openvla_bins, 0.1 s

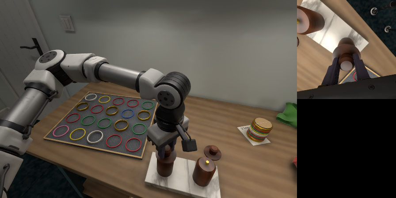R 55 159 454, 1 80 61, -80 38 -48, 31. Base. Camera 538, -2 -80 -60

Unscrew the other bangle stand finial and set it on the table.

128 128 128 126 94 102 50 128 128 128
